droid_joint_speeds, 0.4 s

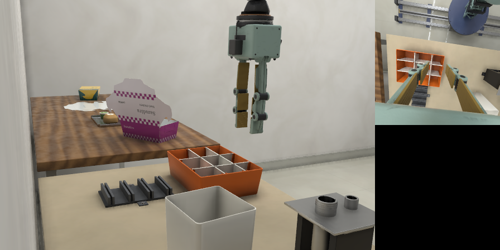R joints 33 31 129 0 20 -32, 518 -312 197, 1 0 -100, 1 100 0, 60. Torso joints 161. Camera 1046 491 396, -39 -89 -22, -92 40 1

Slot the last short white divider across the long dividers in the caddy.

done
